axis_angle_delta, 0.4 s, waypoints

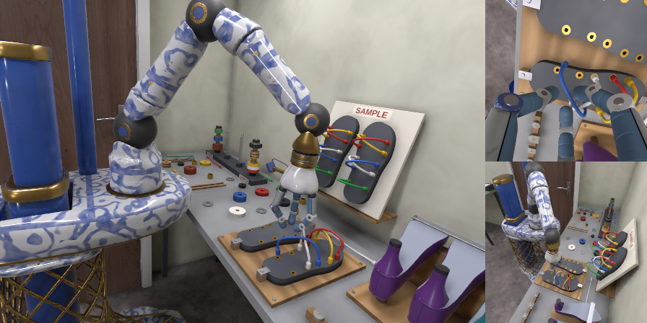R 357 -336 128, -4 1 -100, 96 -28 -4, 21, tips 0 -18 146, 16 9 146, -16 9 146. Base. Camera -59 -765 451, 50 82 -29, 86 -49 9

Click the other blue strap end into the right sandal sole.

position: -1.5 1.7 -2.6; rotation: -0.05 -0.04 -1.00 28.6; gripper: 2.1; thumb: 0.0 0.0 0.0; index: 0.0 0.0 0.0; middle: 0.0 0.0 0.0
base: 0.0 0.0 0.0
